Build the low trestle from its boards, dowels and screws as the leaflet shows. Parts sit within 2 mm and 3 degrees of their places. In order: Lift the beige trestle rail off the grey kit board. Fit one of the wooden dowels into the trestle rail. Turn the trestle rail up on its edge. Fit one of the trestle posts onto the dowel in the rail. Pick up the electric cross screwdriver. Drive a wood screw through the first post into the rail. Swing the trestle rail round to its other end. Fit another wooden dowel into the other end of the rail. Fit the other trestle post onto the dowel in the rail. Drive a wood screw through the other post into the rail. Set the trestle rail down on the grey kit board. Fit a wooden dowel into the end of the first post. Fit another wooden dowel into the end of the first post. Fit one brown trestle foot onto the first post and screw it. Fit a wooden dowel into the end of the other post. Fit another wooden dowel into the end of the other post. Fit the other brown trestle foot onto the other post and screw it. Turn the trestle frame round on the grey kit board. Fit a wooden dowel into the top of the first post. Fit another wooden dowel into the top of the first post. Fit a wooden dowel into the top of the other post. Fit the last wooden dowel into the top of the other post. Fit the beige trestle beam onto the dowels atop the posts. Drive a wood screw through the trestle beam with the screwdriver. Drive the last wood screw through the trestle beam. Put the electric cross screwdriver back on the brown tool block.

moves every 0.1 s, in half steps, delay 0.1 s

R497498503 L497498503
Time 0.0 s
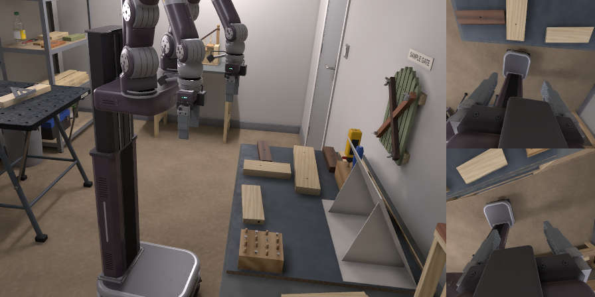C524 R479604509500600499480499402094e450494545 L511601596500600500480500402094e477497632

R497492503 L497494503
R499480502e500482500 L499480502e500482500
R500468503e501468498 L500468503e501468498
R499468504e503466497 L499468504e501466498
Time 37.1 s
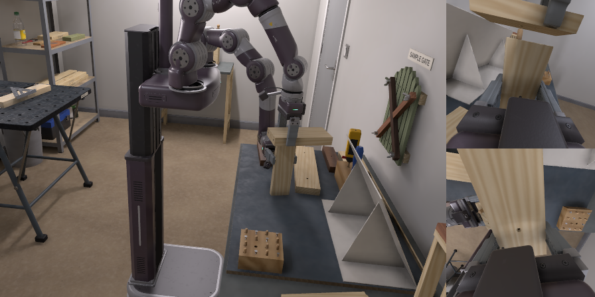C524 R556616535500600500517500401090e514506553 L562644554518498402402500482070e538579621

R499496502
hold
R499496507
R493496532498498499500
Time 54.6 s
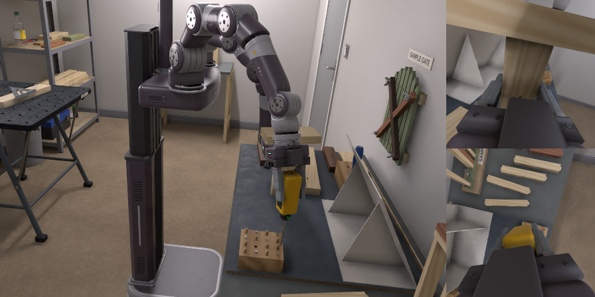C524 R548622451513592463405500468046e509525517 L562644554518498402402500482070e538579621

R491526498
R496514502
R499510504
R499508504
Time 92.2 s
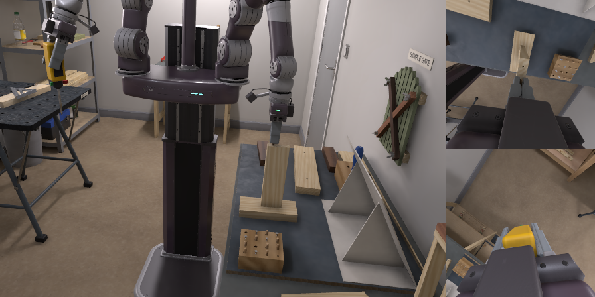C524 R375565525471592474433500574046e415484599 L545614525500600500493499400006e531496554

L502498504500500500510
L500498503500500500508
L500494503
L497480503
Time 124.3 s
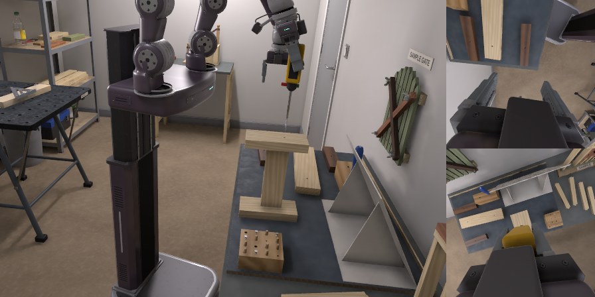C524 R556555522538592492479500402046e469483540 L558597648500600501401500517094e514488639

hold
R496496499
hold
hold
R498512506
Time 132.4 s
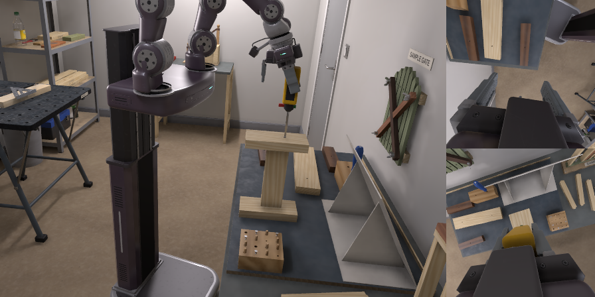C524 R556571523540591492481500402046e474486539 L558597649501600501401500517094e514488639

R497528497
hold
hold
hold
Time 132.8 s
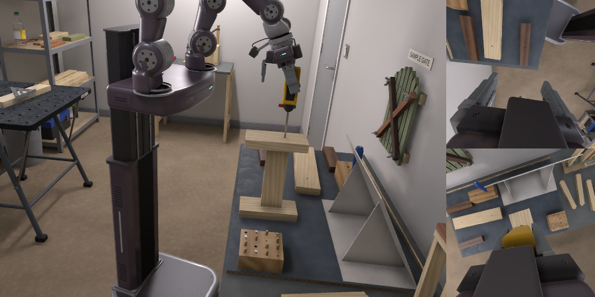C524 R556572523540591492481500402046e474486539 L558597649501600501401500517094e514488639

R497528495
hold
hold
R497528497
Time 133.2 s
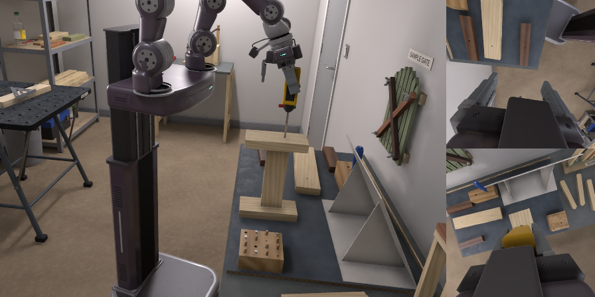C524 R556572523540591492481500402046e474486539 L558597649501600501401500517094e514488639

hold
R495528496
hold
R497528495
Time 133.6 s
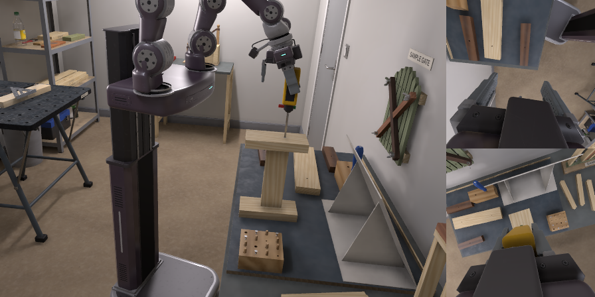C524 R556572523540591492481500402046e474486539 L558597649501600501401500517094e514488639

hold
hold
R497528497
hold
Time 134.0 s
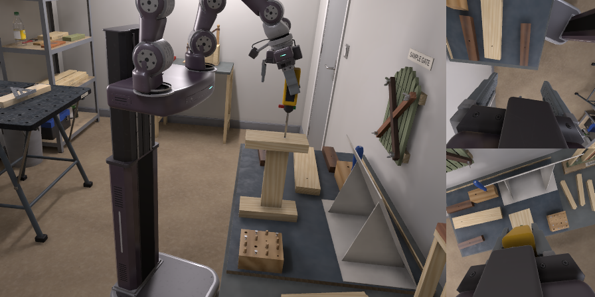C524 R556572523540591492482500402046e475486539 L558597649501600501401500517094e514488639

hold
R497528495
hold
hold
hold
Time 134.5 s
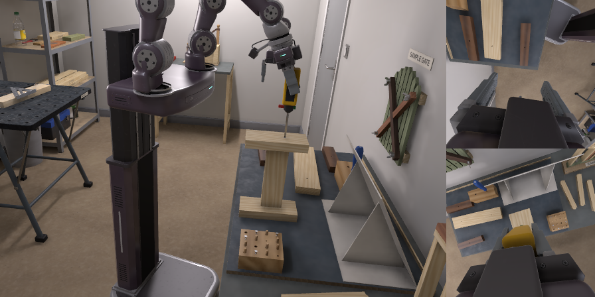C524 R556572523540591492482500402046e475486539 L557597649501600501401500517094e514488639

hold
hold
hold
hold
hold
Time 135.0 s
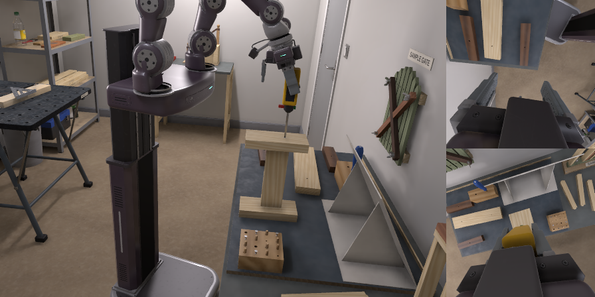C524 R556572523540591492482500402046e475486539 L558597649501600501401500517094e514488639

hold
hold
hold
R497528495
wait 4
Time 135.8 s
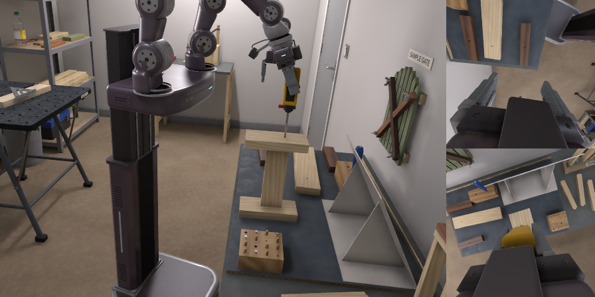C524 R556572523540591493482500402046e475486539 L557597649501600501401500517094e514488639

hold
hold
R498502496 L517502505506498487500
R500476494 L530504505508496473500
R511446494 L529508470506498457500
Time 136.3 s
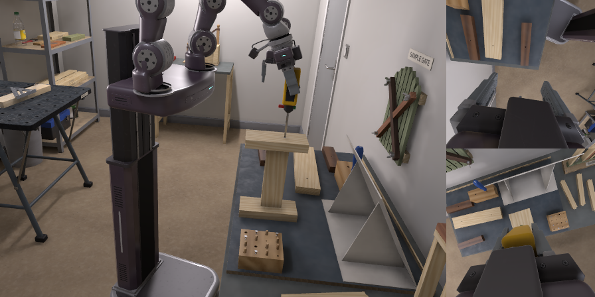C524 R556572523539592492481500402046e474486539 L559597649504600503401503516094e514488639

R522430493 L520508441501498448500
R531444492 L508506430493500454500
R536466492 L501506432484504467500
R542480492 L500508436480506477500
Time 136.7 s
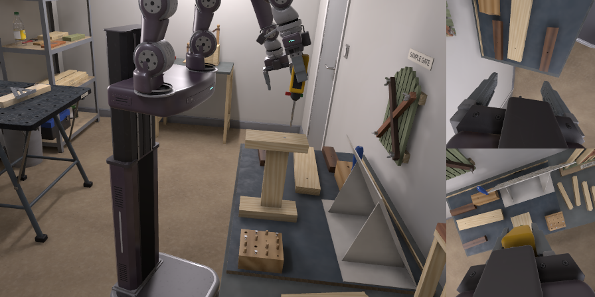C524 R561561522537592492479500402046e475485539 L564599640535594504407534515094e508487635

R546484493 L503512436479506479500
R552486490e520506496 L501516426471508475500e512522492
R557488489e552520490 L495518403459512471500e524538491
R543492490e545522492 L488518383446516476500e549548493
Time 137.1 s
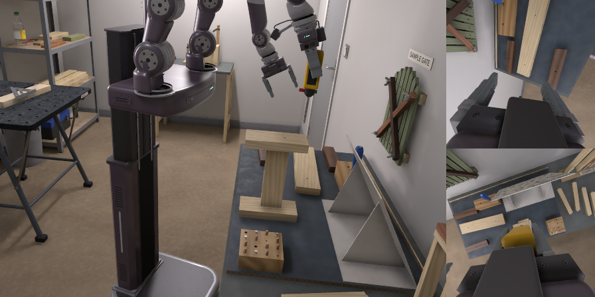C524 R571558520538592492479500402046e483488537 L566602627551586489415552512094e512488633

R521496494e524514494 L488520380441520485500e572558494
Re505502497 L486522383439522494500
L482524388438522504500
L478526392440524511500
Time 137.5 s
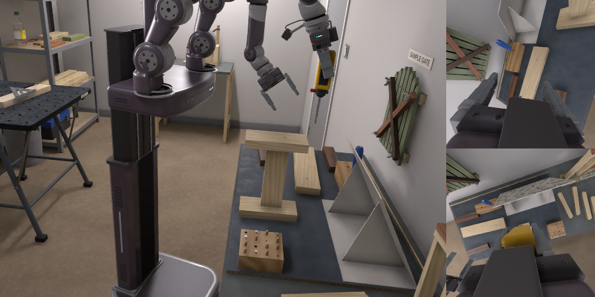C524 R577558519538592492479500402046e489491536 L565606603557567452423564499094e524499631

L476528397441526515500
L475530398443526522500
L474532400446526527500
L473538401449526530500
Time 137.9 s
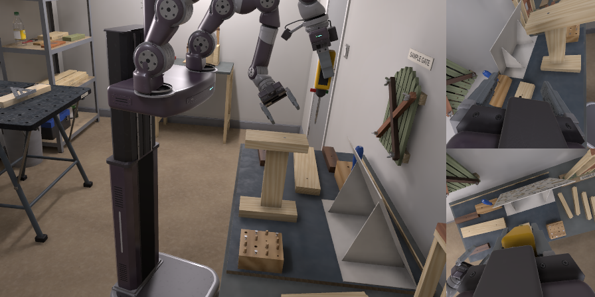C524 R577558519538592492479500402046e489490536 L562612580540545420416552487094e540518627

L471542403454528534500
L469550406457528537500
L467558407461528538500
L466568411467526535500
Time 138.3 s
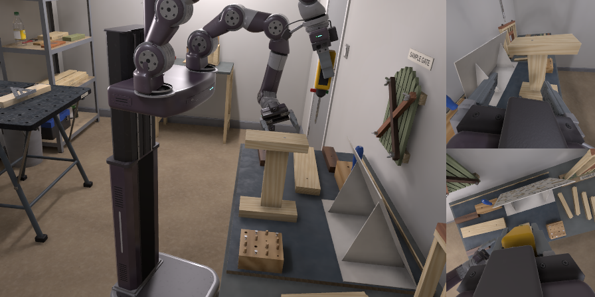C524 R577558519538592492479500402046e489490536 L557621559514521403404526491094e549540616

L468576418474522530500
L472580432482516524500
L475576446490510515500
L482554466496504507500
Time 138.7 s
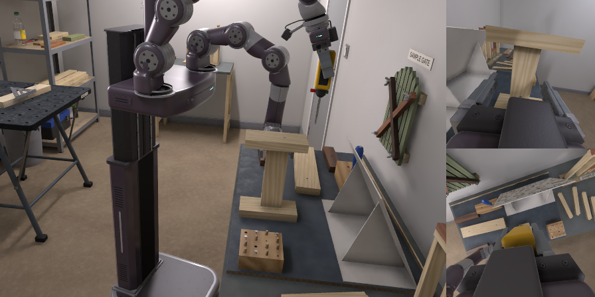C524 R577558519538592492479500402046e488490536 L552636542495502400400503505094e548567603

L491526486
hold
hold
hold
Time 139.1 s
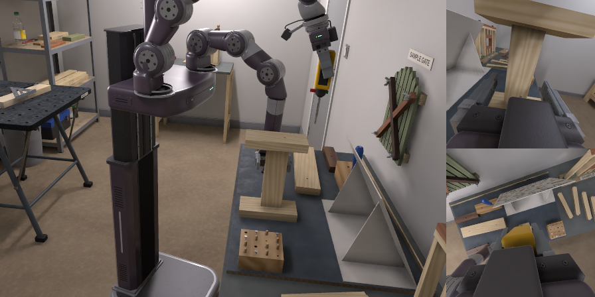C524 R577558519538592492479500402046e488490536 L550643537493500400400500507094e546576600

hold
hold
R497496503
hold
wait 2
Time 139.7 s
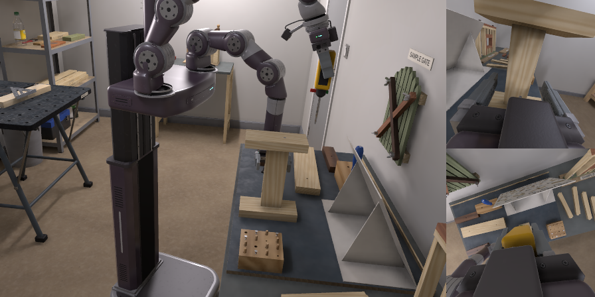C524 R577558519538592492479500402046e489490536 L550643537494500400400500506094e546576599

L497498476
L496498454500502500500
R497496500 L495496445
L494498449
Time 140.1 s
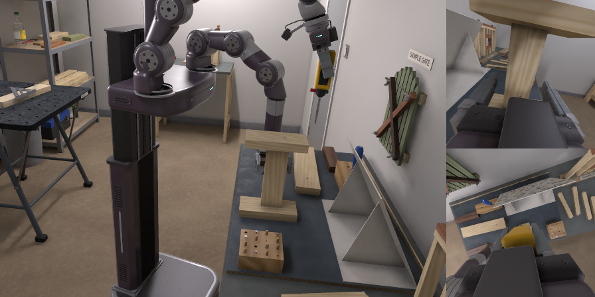C524 R577558519538592492479500402046e489490536 L549643532493500400400500507094e544576596

L494498455
L495498461
L495498463
L495498463
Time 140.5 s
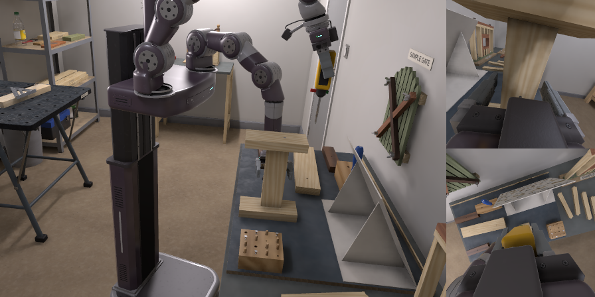C524 R578558519538592492479500402046e489490536 L549643522493500400400500507094e540577590

L495498463500500500500
L495498466
L497498479
hold
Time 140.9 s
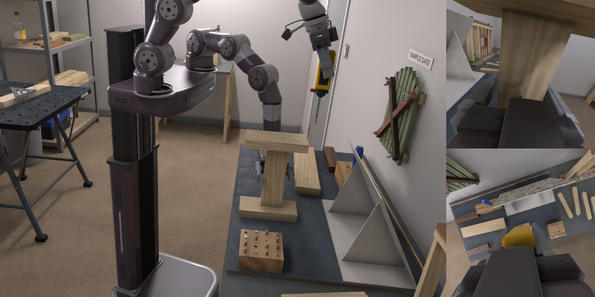C524 R577558519538592492479500402046e489490536 L548643514492500400400500508094e537578585

hold
L497498503500500500460
L497498503500500500460
L497498503500500500460
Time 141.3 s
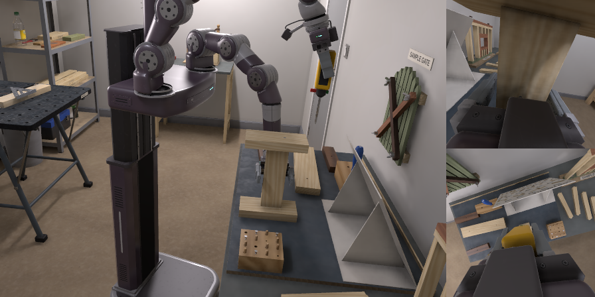C524 R578558519538592492479500402046e489490536 L548643513492500400400500508088e537578585

L499498502500500500490
L499498502500500500490
L499498502500500500490
hold
hold
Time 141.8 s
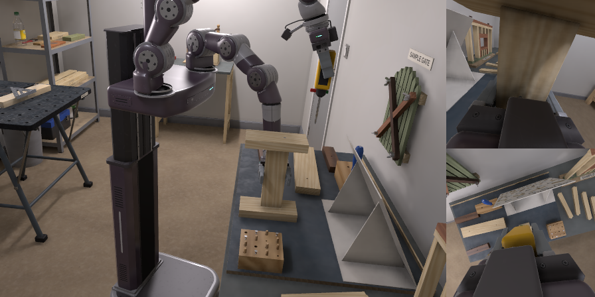C524 R577558519538592492479500402046e489490536 L548643513492500400400500508074e537578585

hold
hold
hold
hold
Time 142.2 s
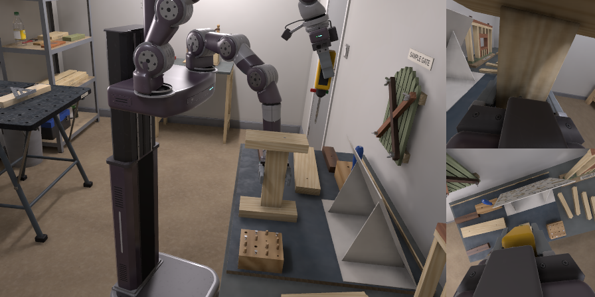C524 R577558519538592492479500402046e489490536 L548643513492500400400500508074e537578585

L497496503
hold
hold
hold
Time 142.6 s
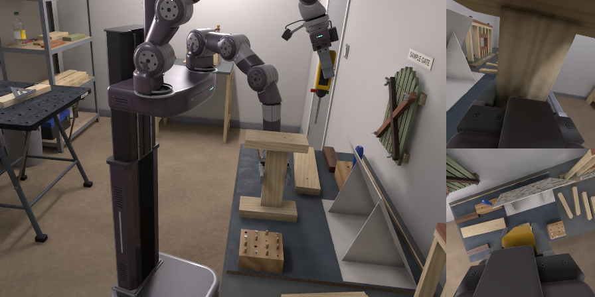C524 R578558519538592492479500402046e489490536 L548643513493500400400500507074e537578585

R475492483500506500500
R452490461500512500500 L497494503
R430488443500516500500 L497482503
R418488439500518500500 L500466503500498497500
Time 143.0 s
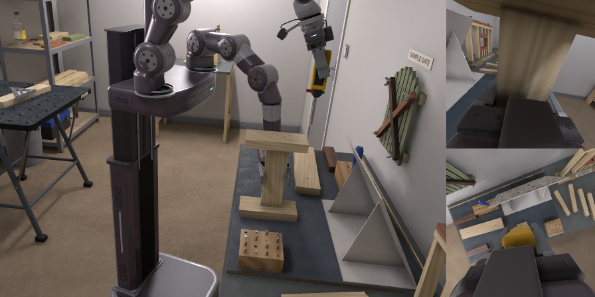C524 R572557513538592490474500403046e485489535 L548643513492500400400500508074e537578585

R408488438499520502500 L513446509498488487500
R400492441499522502500 L527436521497478479500
R396494448499524502500 L539440532498468469500
R394498454499524502500 L548452537499460462500
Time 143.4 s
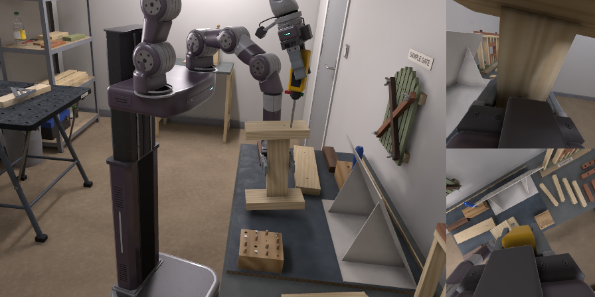C524 R553556499536592485460500408046e472483534 L552632516504500400401511496074e538568584

R394500463500524503500 L551464539502456459500
R398504471500522503500 L552470541506456460500
R409504479499520502500 L551474542510456461500
R424504486499516502500 L551478542512454462500
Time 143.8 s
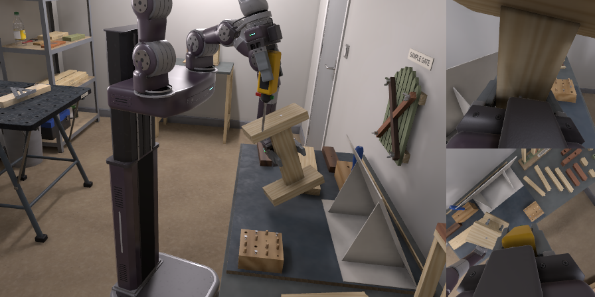C524 R532557491533592479446500416046e459480537 L563626524534498406415541469074e537561585

R454502494500510503500 L550480544516454464500
L548484545520456465500
R497498503500502500500 L550488546523456467500
R499496504 L550490546525456469500
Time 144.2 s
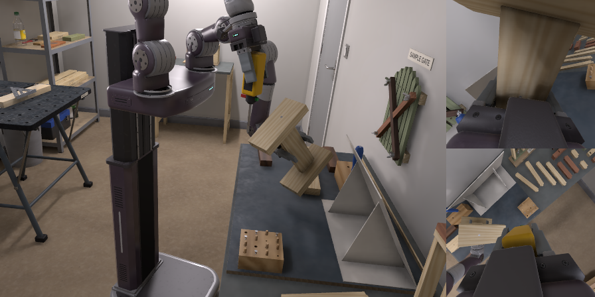C524 R524558489531592477441500419046e453480540 L573623534561497421443567453074e534557583

L547492547528456471500
L544494547531456474500
L544498547533456478500
L543502548536456481500
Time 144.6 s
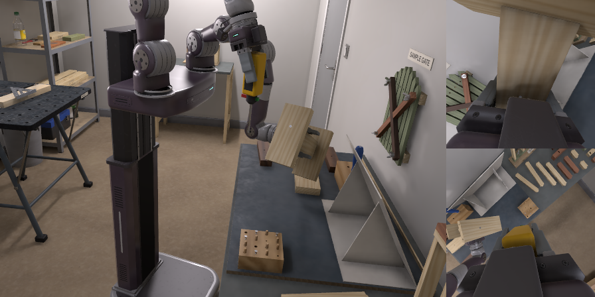C524 R524558489531592477441500420046e453480540 L583622543582497444474587458074e531556580

L543508548537456482500
L541516547539458486500
L538528547539460489500
L534536546538462493500
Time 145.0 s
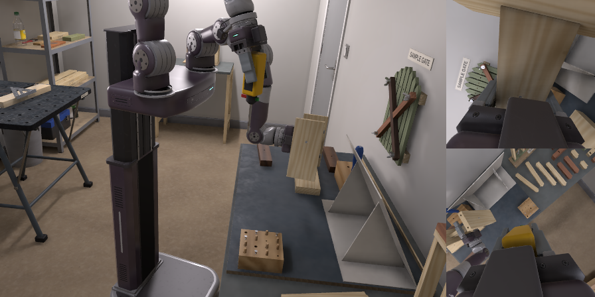C524 R524558489531592477441500419046e453480540 L593625553596499472495598480074e529558577

L525552538530470497500
L516560525518480500500
L507542514510490501500
L500514506
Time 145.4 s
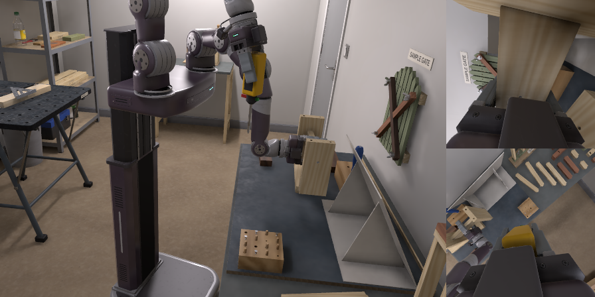C524 R524558489531592477441500419046e453480540 L598637559600500491500600500074e529570576

L497498503
hold
hold
hold
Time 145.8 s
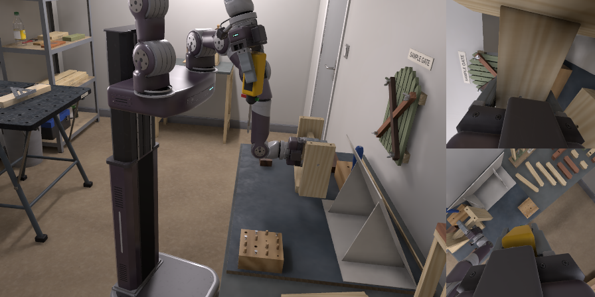C524 R524558489531592477441500419046e453480540 L598638559600500491500600500074e529571576

R499496504
hold
hold
hold
B498497500
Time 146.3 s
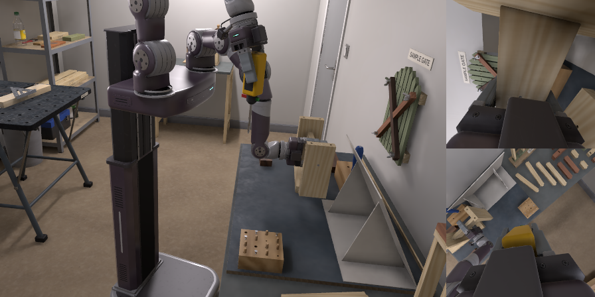C524 R524558489531592477441500419046e453480540 L598638559600500491500600500074e529572576

B492487500
B484473500
B477461500
B473454500
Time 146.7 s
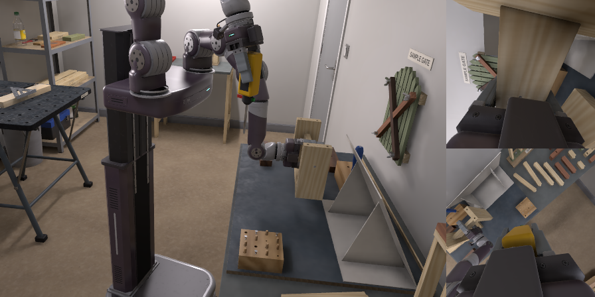C524 R519557486531592476441499419046e448480537 L593638555600501491499600499074e524571573

B472452500
B474455500
B478463500
B485475500
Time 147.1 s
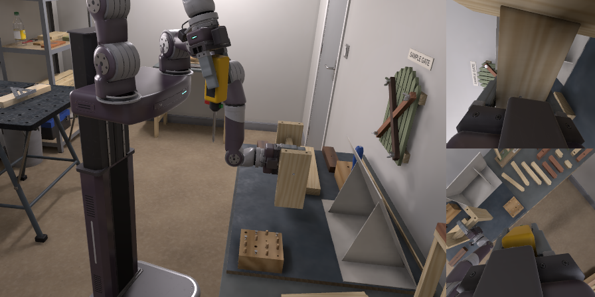C524 R499558468532592477441501419046e431480522 L573637539600500491500600500074e506572558

hold
hold
hold
hold
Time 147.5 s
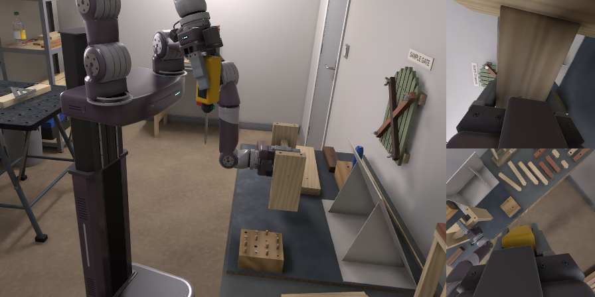C524 R497557467531592477441500419046e425480518 L571638537600500491500600500074e501572554

hold
hold
hold
hold
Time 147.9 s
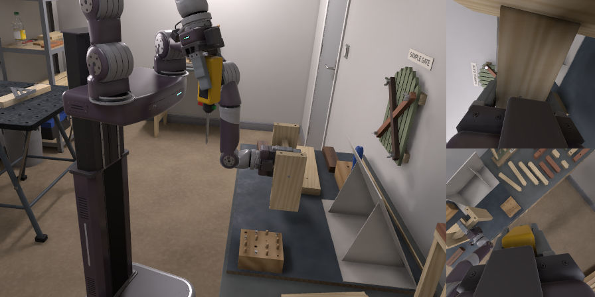C524 R496558466531592477441500419046e425480518 L570638536600500491500600500074e501571554

hold
hold
hold
L496514502
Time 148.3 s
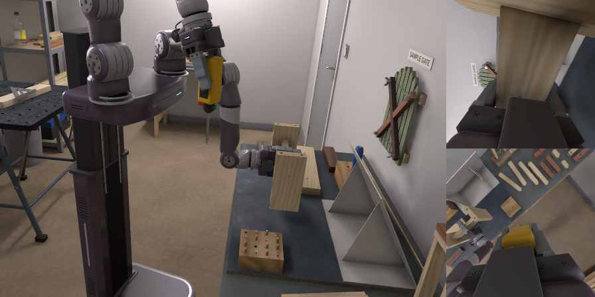C524 R497558467531592477441500419046e425480517 L571638537600500491500600500074e501572554

L496532502
L497542503
L500538503
L499524504
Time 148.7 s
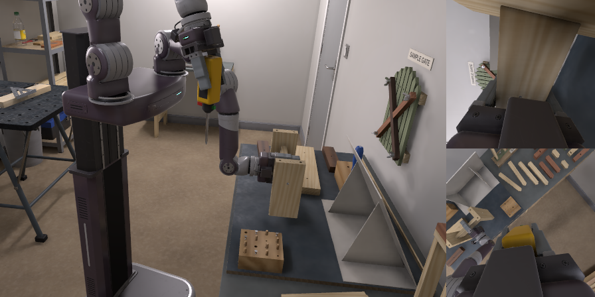C524 R496558467531592477441500419046e425480518 L571645537600500492500600500074e500578555

L497506503
hold
hold
L497504503
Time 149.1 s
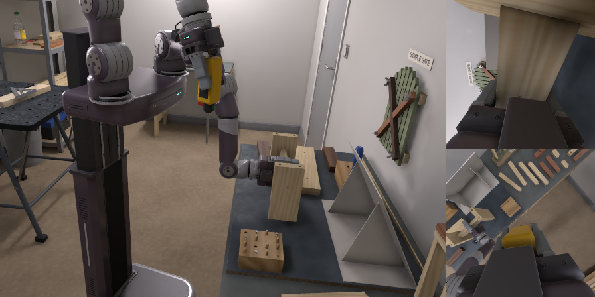C524 R497558467531592477441500419046e425480518 L571647537600500491500600500074e500582555

L499514502
L497520503
L497518503
L497518503
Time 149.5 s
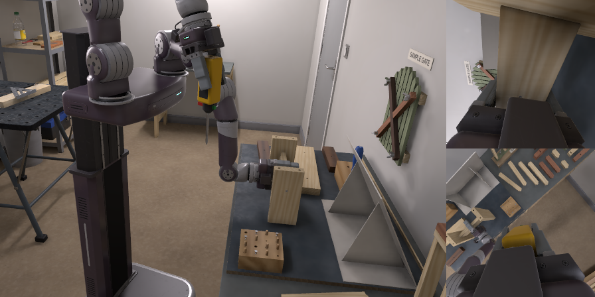C524 R497558467531592477441500419046e425480518 L571651537600500492500600500074e499585556

L499516502
L497508503
L497504503
hold
